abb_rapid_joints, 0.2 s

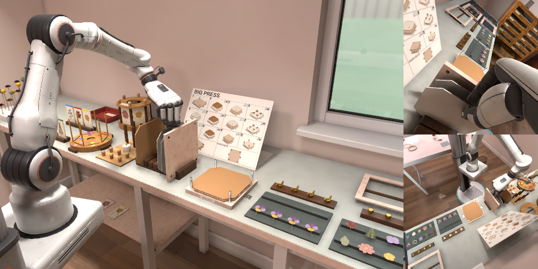R joints 7 19 96 -65 94 87, 568 -197 190, -1 0 -100, -35 -94 0, 0, tips 21 56 177, 23 76 179, 9 62 106, -14 57 94, -30 55 84. Torso joints 477. Base. Camera -535 -654 664, 88 26 -39, 28 -96 -2
MoveAbsJ [7.0,18.9,96.0,-64.6,93.6,87.0], vmax, fine, tool0;
g_MoveTo 0.0;
Set_thumb [21.1,56.0,177.1];
Set_index [23.1,75.9,179.1];
Set_middle [9.0,61.6,105.5];
Set_ring [-14.4,56.8,93.7];
Set_little [-30.3,55.2,84.3];
Set_torso [477.3];
Set_base [0.0,0.0,0.0];

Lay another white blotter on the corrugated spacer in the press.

MoveAbsJ [7.1,18.9,96.0,-64.5,93.6,86.9], vmax, fine, tool0;
Set_thumb [22.1,66.0,173.1];
Set_index [25.1,65.9,174.1];
Set_middle [9.0,60.6,100.6];
Set_ring [-14.4,56.8,89.7];
Set_little [-29.3,56.2,80.3];
